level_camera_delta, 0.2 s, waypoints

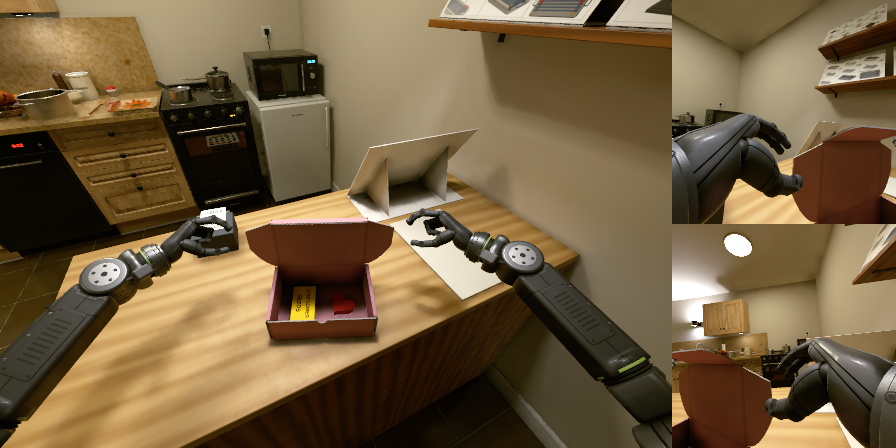R 173 393 456, -88 43 20, -7 -53 84, 35, tips 12 16 104, 20 63 105, 5 63 105, -8 34 56, -18 33 50. L -238 390 430, 85 43 31, 3 53 -85, 35, tips 12 -15 104, 20 -63 105, 6 -64 105, -8 -33 55, -18 -33 50. Base. Head -4 39. Camera 1437, 0 63 78, 100 0 0

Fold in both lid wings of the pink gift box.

R504506510478507499500t500500500i500500500m500501499r500500500l500500499 L495506509478492498501t500500500i500500500m500500500r500500499l500500500 B500501500
